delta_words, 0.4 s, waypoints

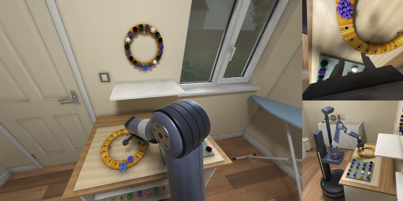R -45 572 437, 21 94 26, -79 0 61, 54. Base. Head -10 30. Camera 691, 0 50 87, 100 0 0

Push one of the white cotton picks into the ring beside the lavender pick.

R right 117 down 15 away 108 ccw 15 B500500500
